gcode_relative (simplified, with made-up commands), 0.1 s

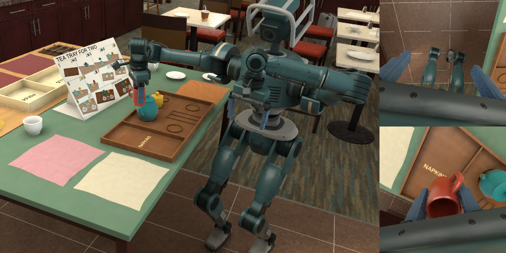R 430 -373 198, 0 1 -100, -51 -86 0, 50. L 408 84 259, 0 0 -100, 0 -100 0, 110. Base. Camera 1401 482 810, -74 -46 -49, -56 82 8

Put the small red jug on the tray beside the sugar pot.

T1 G91 G1 X0.0 Y0.0 Z0.0 A0.0 B0.0 C0.0 S45.4
M100 (base) -17.9 -3.7 -2.9
